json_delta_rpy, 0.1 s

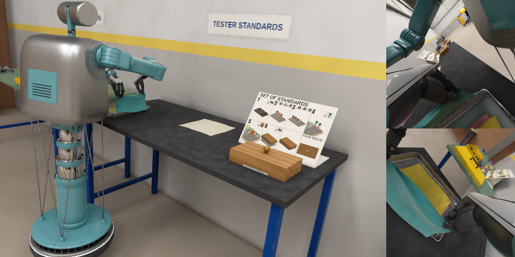R 565 -112 130, 6 -22 -97, 25 95 -20, 0, tips 15 39 125, 21 52 126, 4 54 126. L 369 -63 132, -5 -19 -98, 25 95 -20, 0, tips 15 -38 125, 22 -52 126, 4 -53 127. Base. Camera -1222 -1170 548, 89 33 -30, 37 -93 8

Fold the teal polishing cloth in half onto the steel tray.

{"right": {"position": {"x": 1.1, "y": 3.3, "z": -2.0}}, "left": {"position": {"x": 1.2, "y": 3.5, "z": -2.1}}}
